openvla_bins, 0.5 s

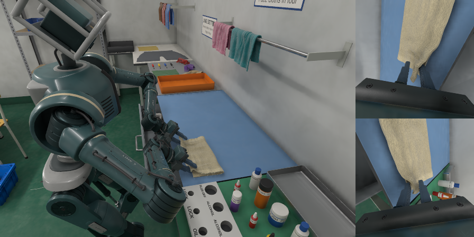R 60 212 878, 75 47 47, 63 -72 -28, 22. L 25 111 1043, 75 46 47, -62 73 28, 26. Base. Camera 1472, 0 -86 -52

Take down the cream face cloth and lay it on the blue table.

106 113 113 128 129 129 50 103 114 113 128 128 128 60 128 128 128
